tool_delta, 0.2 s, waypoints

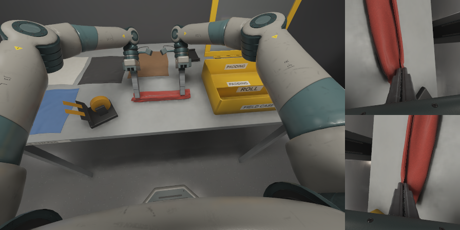R 51 491 489, 5 81 -58, -7 59 81, 2. L -176 492 469, 6 81 -58, 8 -59 -81, 1. Base. Head -6 54. Camera 1378, 0 82 58, 100 0 0

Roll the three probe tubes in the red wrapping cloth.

R499502500502500500498 L500498500498499500499 B500500500
